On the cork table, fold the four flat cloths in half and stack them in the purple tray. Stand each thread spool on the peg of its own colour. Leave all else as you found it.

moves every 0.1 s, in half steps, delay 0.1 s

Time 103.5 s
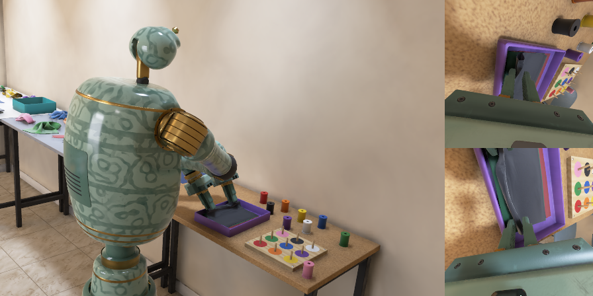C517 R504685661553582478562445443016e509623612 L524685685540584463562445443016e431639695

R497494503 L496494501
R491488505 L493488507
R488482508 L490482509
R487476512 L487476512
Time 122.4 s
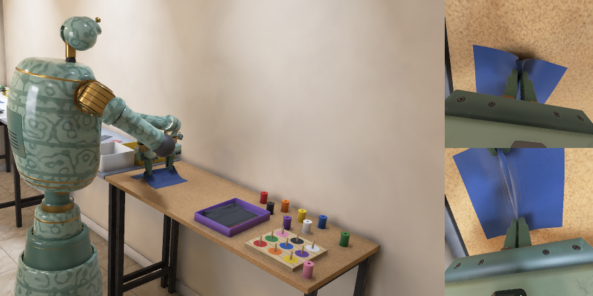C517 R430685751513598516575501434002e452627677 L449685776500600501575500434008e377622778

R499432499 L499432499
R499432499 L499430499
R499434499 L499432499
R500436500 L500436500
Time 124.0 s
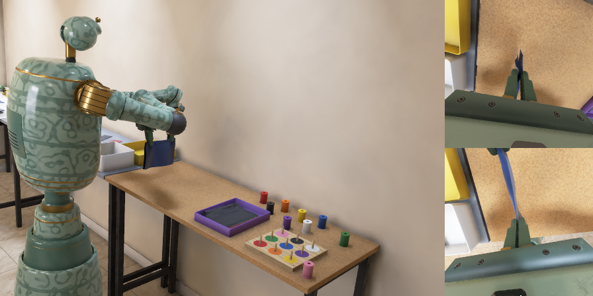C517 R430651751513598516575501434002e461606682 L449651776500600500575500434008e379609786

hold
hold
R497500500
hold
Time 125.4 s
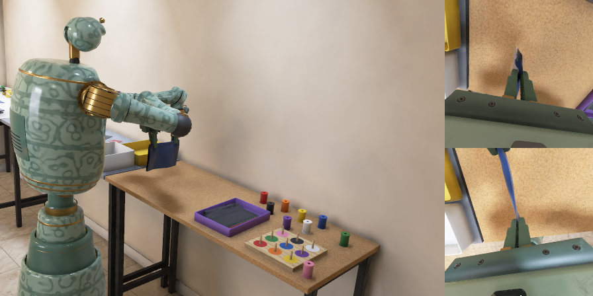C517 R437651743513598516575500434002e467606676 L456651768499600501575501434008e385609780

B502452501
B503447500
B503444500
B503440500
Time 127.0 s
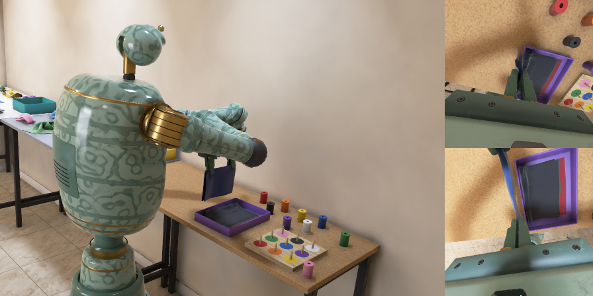C517 R502651670513598516576501435002e531606604 L521651695499600501575501434008e449609707

B502469501
B501476500
B501483500
B501490500
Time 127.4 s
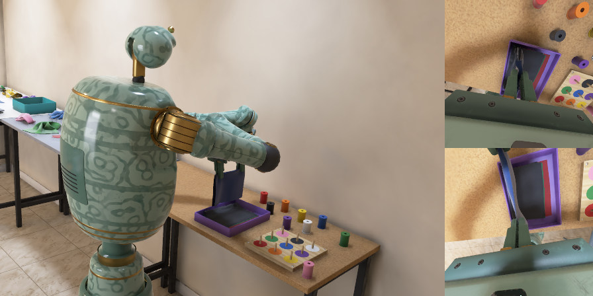C517 R510651661513598516576501435002e540607594 L529651686499600501575501434008e458609696

hold
hold
hold
hold
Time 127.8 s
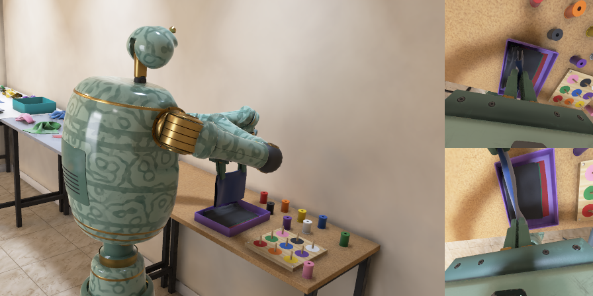C517 R511651660513598516576501435002e542607592 L530651685499600501575501434008e460609695

hold
hold
hold
hold
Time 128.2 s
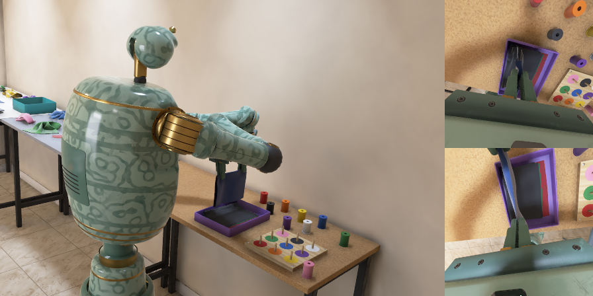C517 R511651660513598516576501435002e542606592 L530651685499600501575501434008e460609695

hold
hold
hold
hold
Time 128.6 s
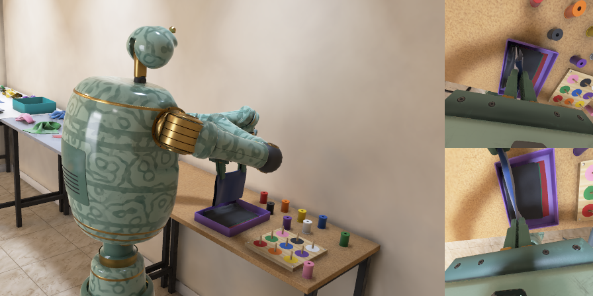C517 R511651660513598516576501435002e542606592 L530651685499600501575501434008e460609695

hold
hold
hold
hold
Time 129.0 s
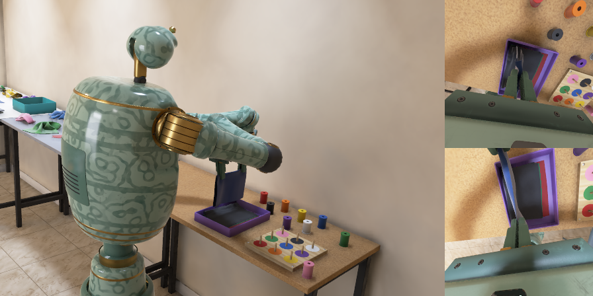C517 R511651660513598516576501435002e542606592 L530651685499600501575501434008e460609695

hold
R502498496499502499500 L502500496499500499500
R503498492497502497500 L503500492497502497500
R508500485496502496500 L508498485496502496500
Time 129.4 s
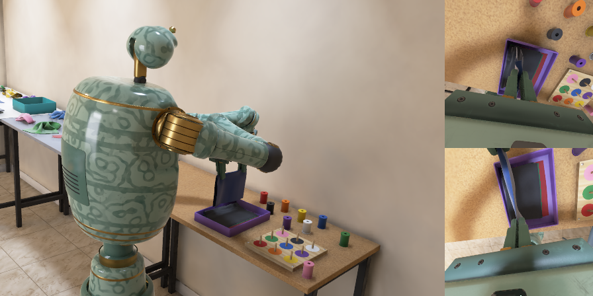C517 R511651660514598515575500434002e542606592 L530651685500600500575500434008e460609695

R514500479495502494500 L514498477495502494500
R518500473493502493500 L519500470493502493500
R520500468492502491500 L522500467493500490500
R522500467492502491500 L523500469492500488500
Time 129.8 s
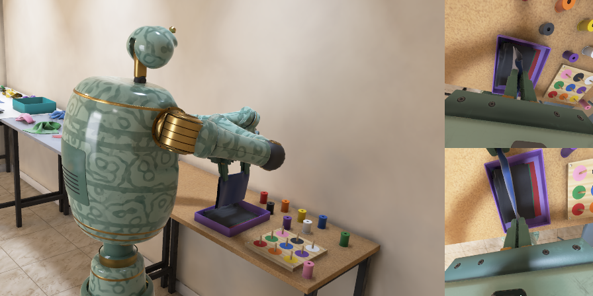C517 R514651655518598511574494433002e544604590 L533651680504600496574494433008e461610693

R523500469490500492500 L523502469491502490500
R524502470489500491500 L524502467491502490500
R524504470491502490500 L524502467491500490500
R526506472491502490500e506496489 L526506469491500490500
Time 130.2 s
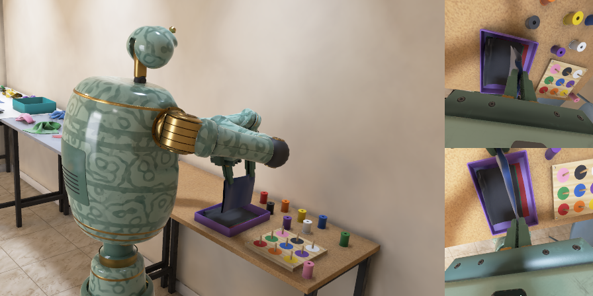C517 R519652648524597504573484434002e546600588 L539652673512599490573484433008e462612690

R526510472491500490500 L527510473491500490500
R525516474491500490500 L527516476491500490500
R524518479491500490500 L524518479493500490500
R518522484493500493500 L518520484495500491500
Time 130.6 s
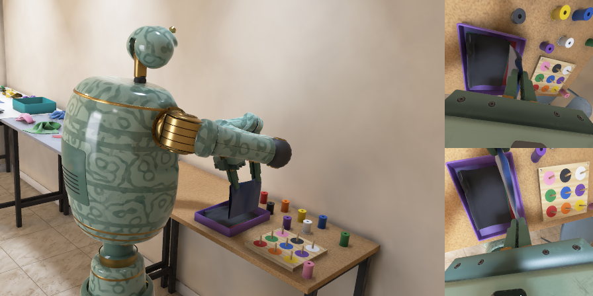C517 R525654643532595498571475435002e548600585 L544655667518597483572475435008e463614686

R512520489496500496500 L512520486
R506516492 L506516492497500497500
R504510496499500499500 L504510496
R501508499 L500506500499500499500
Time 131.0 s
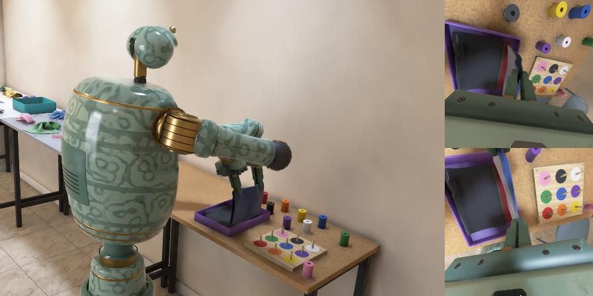C517 R527658640534594495571471436002e548601584 L547659665522596480571471435008e464616683

R499508499 L497506500
R497510500500500497500 L497512503499500499500
R496516501 L497516503
R494520505497500497500 L496520504499500499500
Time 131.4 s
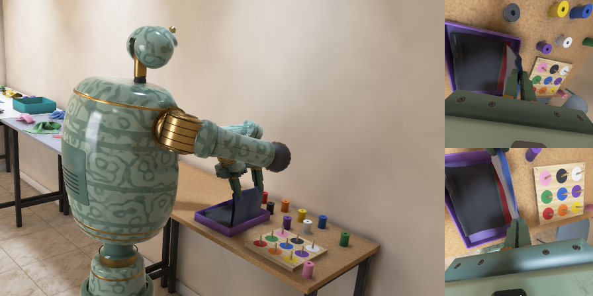C517 R527661641536593495570470436002e547603584 L547661665522595480570470436008e463617683

R493522507 L491522505497500497500
R485522511497500497500 L487524509497500497500
R481522515497500497500 L484522515497500497500
R478520520499500496500e479518530 L478520520497500497500
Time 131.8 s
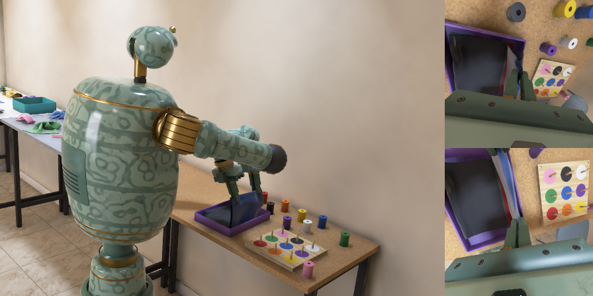C517 R526665642537593493570468436002e545606587 L545665667524595478570468436008e460620685

R473520524497500497500e476518533 L472520523496500496500
R469518525497500497500e471514537 L470518527
R469518525497500497500 L470518527497500497500
R470518524499500496500 L472520525497500497500
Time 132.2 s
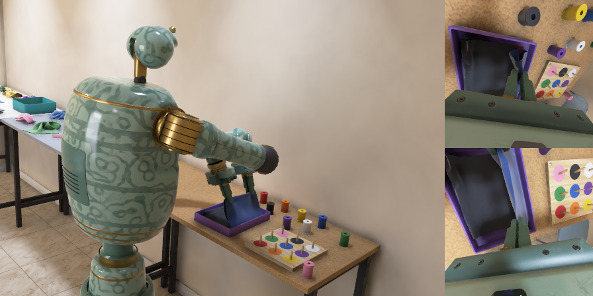C517 R520670648539591491569464437002e540609594 L539670672526593476569464437008e454625689

R472520523497500497500 L473522524496500496500
R475522523496500496500 L476522521496500496500
R476522521496500496500 L476522521496500496500
R476522519497500494500 L475524520496500496500
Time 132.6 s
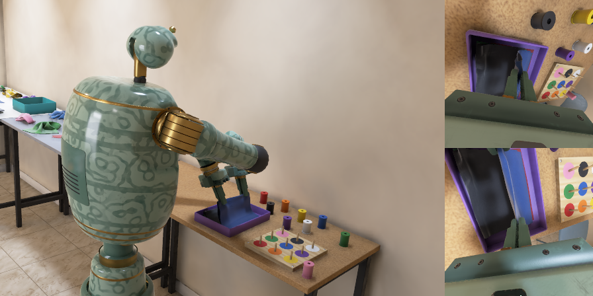C517 R514675653542590488567460438002e533611602 L534675677529592474568461438008e446629693

R476524519497500494500 L476524519496500496500
R478526520496500496500 L479526519496500496500
R479524519496498496500 L479526519496500496500
R481522517497498497500 L481524517496500496500
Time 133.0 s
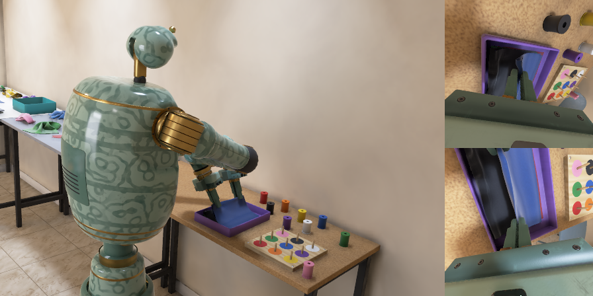C517 R510680657545588485566456439002e526614608 L529681682532590471566457439008e440633695

R481520515497500497500 L484520515496500496500
R485516511497500497500 L487516512496500496500
R488514508497500497500 L488514508
R493510504 L493510507499500499500
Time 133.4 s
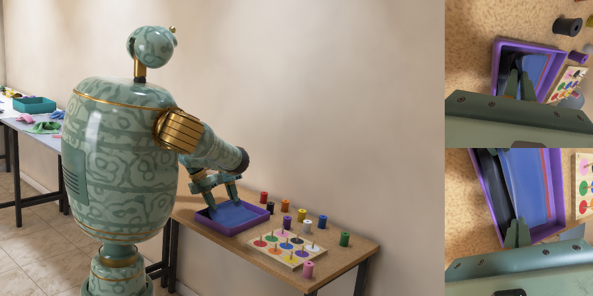C517 R506684660547586483565453440002e519617611 L526685685535588468565453440008e435636695

R494504503 L496506504
R499502501
hold
hold
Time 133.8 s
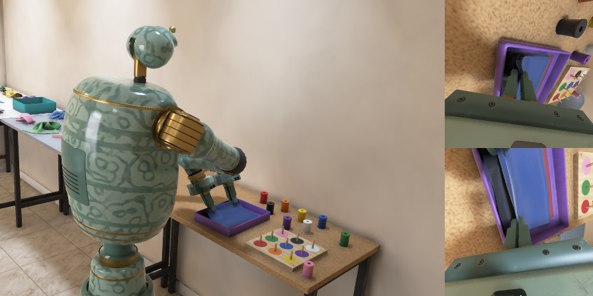C517 R505686661548586483565452440002e517618612 L525686685535588468565452441008e434636696

hold
R499498499499500499515 L500498500500500500510
L500498500500500500509
hold
hold
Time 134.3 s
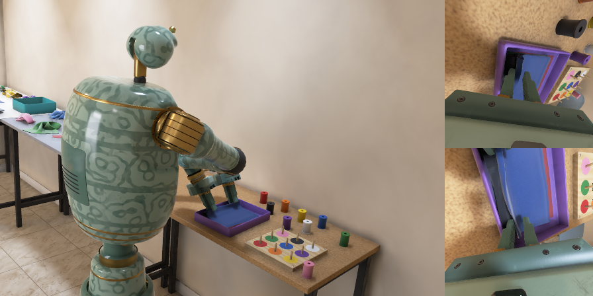C517 R505686661548586482564452441017e516618613 L525686685535588468565452441017e434636696

R500498500 L499498499
R499494501 L497494500
R496488504 L494490503
R493482507 L493484507
R491476508 L491476508
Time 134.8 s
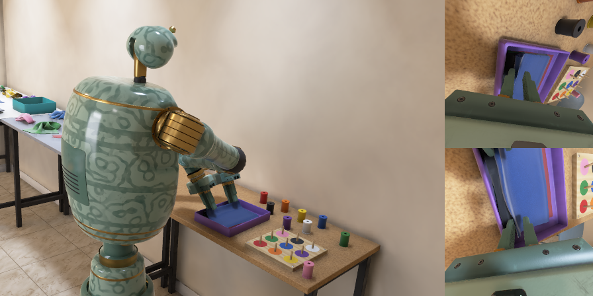C517 R505684661548586482564452441017e516617613 L524685686535588468565452440017e433636696

R487472509 L488470511
R485468511 L485466511
R485464511 L485464513
R491468508503500500500e501486507 L482466513500500500503
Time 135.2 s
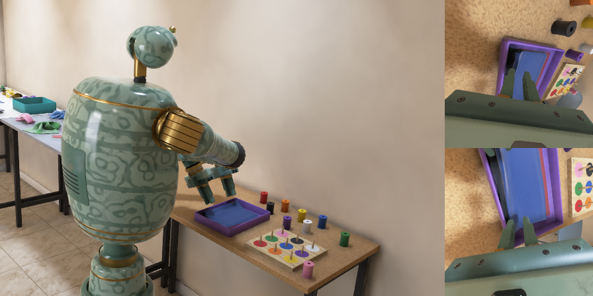C517 R502678663548586482565452441017e515614616 L522678688535588468565452441017e431635699

R506476503504500502500 L475474511503500503500
R516482497506502503504 L465478512505502506500
R523482496507502505500 L458478516505502506500
R527480494510504505504 L451474520507502507506
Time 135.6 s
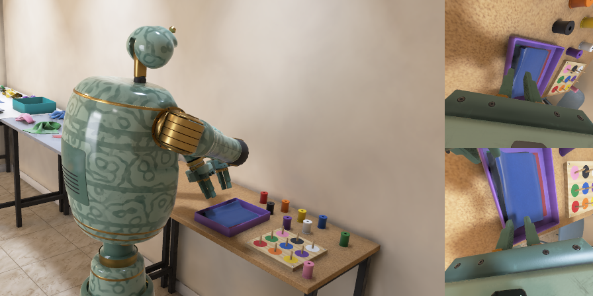C517 R504673664547587485565455439021e518611615 L516673691533589470565455439020e427632704

R532480493511504506500 L442472525508502509500
R536478492512504508505 L436468528509502510506
R540478491512504508500 L429466532509502513500
R544478490515504508505 L422466536511502515506e450470531
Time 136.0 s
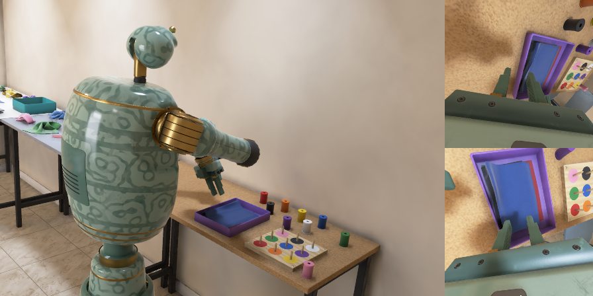C517 R511669663542590492565464433030e526609610 L503667697527593476567463436032e418628710

R547480490517504509500 L413468538512502513500
R550482490517504509506 L410470538512502513506
R550484490517504509500 L409472539513502515500
R550488490517504509505e533516444 L410476541513504515505
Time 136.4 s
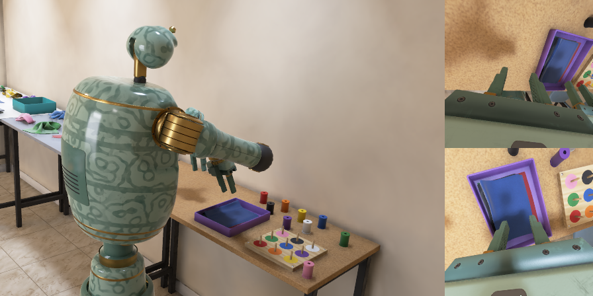C517 R521665661536593502565476428041e536609599 L485660705518597484570476432044e406621717

R547492490515504508500 L412478539513504515500
R544496490515504508504 L417482537511502515505
R541498492515504508500 L425488533509502513500
R537500493514504506503 L433492530509502510503
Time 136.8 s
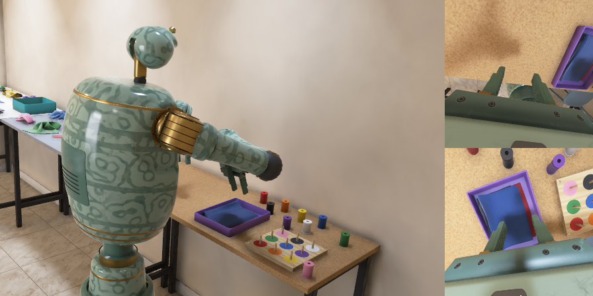C517 R531663658530595512564489424050e542612588 L468656713508599492570489430054e393612721

R532502493510504505500 L442494525509502510500
R526502493508502503500 L452494522508500509500
R520502495508502503500 L464496517505500506500
R514502498506502503500 L473498511504500504503
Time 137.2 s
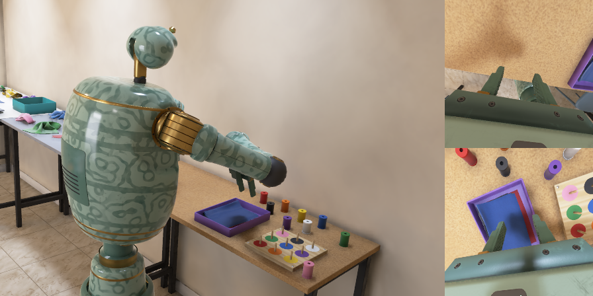C517 R537664657527595518563497422053e545613580 L456654718502600499570498429057e384607721

R509502498 L481500506
R504500499501500501503 L490500504
hold
hold
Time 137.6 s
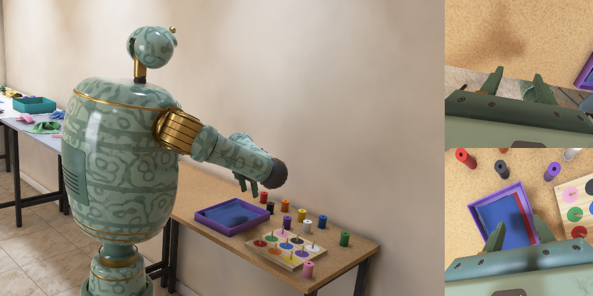C517 R539664657525595520562500422056e545614578 L453654720501600500570500428060e381605721

hold
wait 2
B501501501
B505502503
B511504507
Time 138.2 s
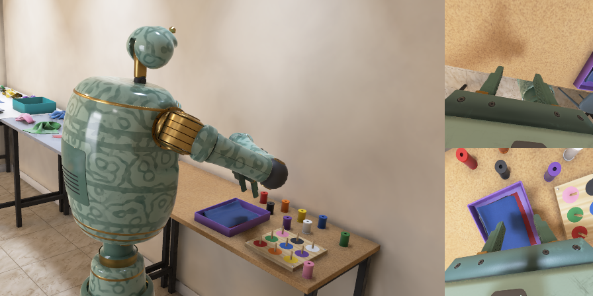C517 R539664657525595520562500422056e546614578 L453654720501600500570500429060e380605721

B516506511
B520509514
R500500500 L499500501 B523510516
B524510516
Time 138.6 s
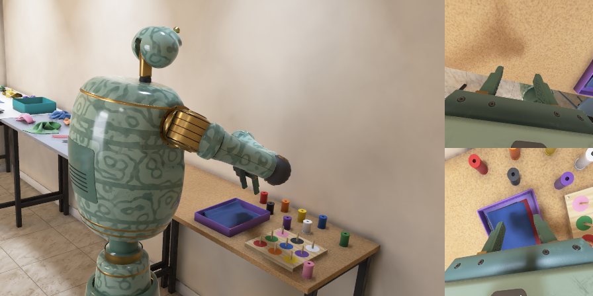C517 R540664668524595521565500424056e549614587 L452654727501600500572500431060e380605725

B524509516
B522509515
B518508512
B513506509
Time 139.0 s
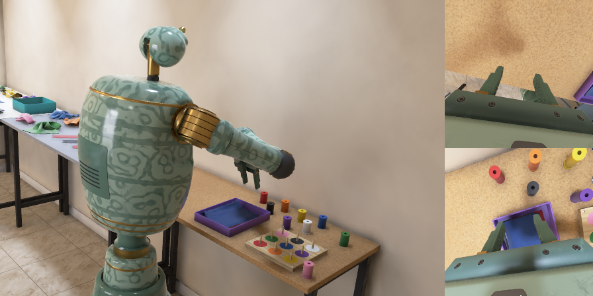C517 R542664682523595522568500427056e554614602 L451654738501600500575500434060e379605732

B508503506
hold
hold
hold
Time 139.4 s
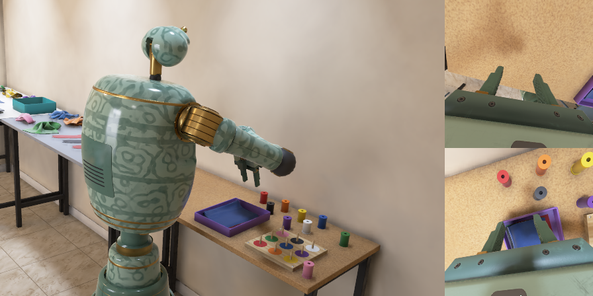C517 R542664687523595522569500428056e556614608 L450654741501600500576500435060e378605735

hold
hold
hold
hold
R507500496
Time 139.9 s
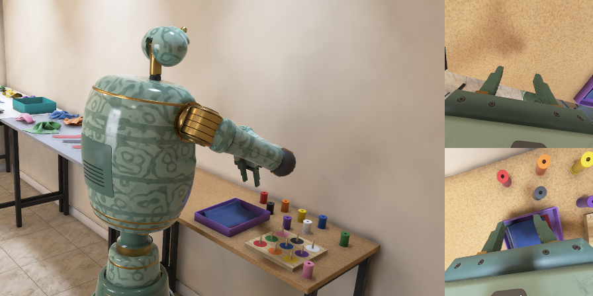C517 R542664687523595522569500428056e556614608 L450654741501600500576500435060e378605735

R516502494
R529508487
R542512484
R552520480
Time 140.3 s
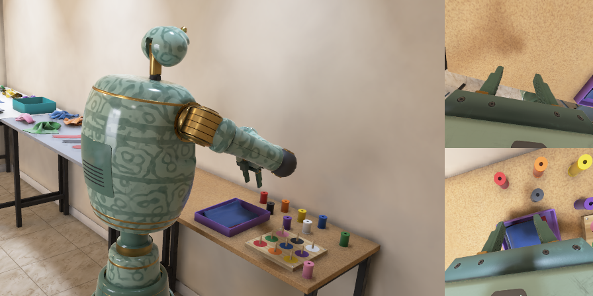C517 R545665685523595522569500428056e557614606 L450654741501600500576500435060e378605735

R556528482
R552536486
R544540492
R535544500
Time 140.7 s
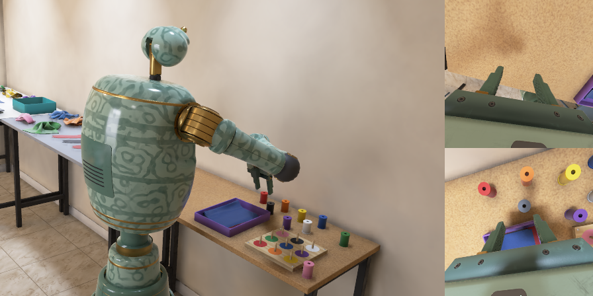C517 R557670682523595522569500428056e558616599 L450654741501600500576500435060e378605735

R526546508
R518554511
R514558512
R511552512
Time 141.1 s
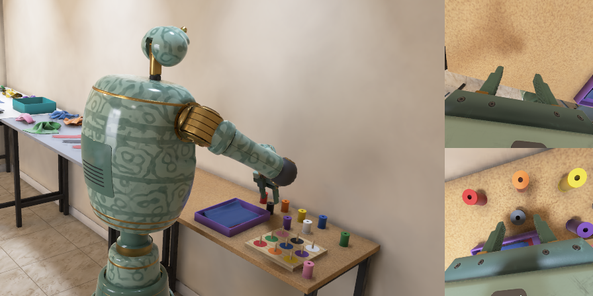C517 R563681683523595522569500428056e556620600 L450654741501600500576500435060e378605735

R508540509
R504526507
R503516503
R501506501
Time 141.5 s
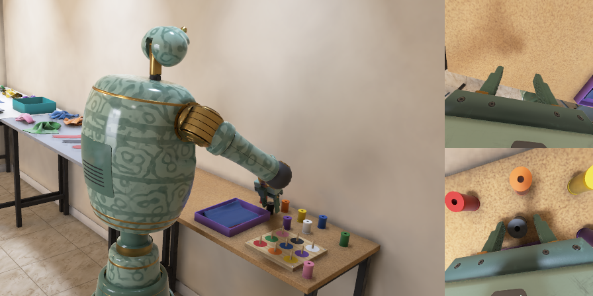C517 R565690685523595522569500428056e553624602 L450654741501600500576500435060e378605735

hold
hold
R499498501500500500495
hold
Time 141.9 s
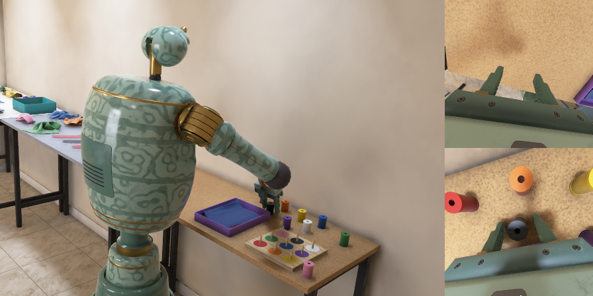C517 R565691685523595523569500428056e553624603 L450654741501600500576500435060e378605735

R500498500500498500495
hold
R499500499500500500495
R499500499
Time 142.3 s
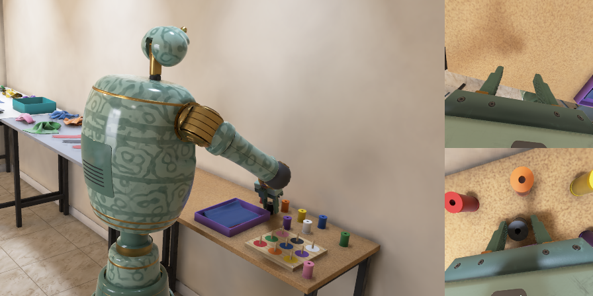C517 R565691685523595523570500428046e553624603 L450654741501600500576500435060e378605735

R499500499500500500495
hold
R500498500500500500495
hold
